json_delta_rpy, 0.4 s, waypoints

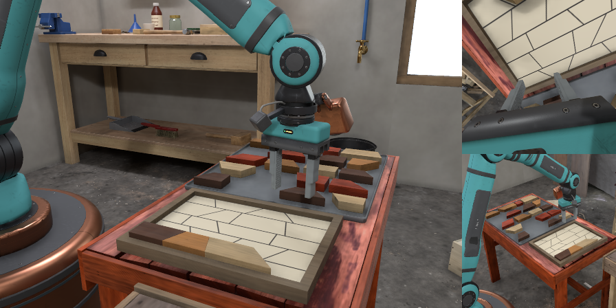R 784 68 648, 0 -1 -100, -96 27 0, 59. Camera 939 -603 926, -36 88 -30, 93 38 -1

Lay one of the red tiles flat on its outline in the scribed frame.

{"arm": {"position": {"x": 36.9, "y": 111.4, "z": 0.9}, "rotation": {"roll": 0.6, "pitch": 0.2, "yaw": 54.4}}}
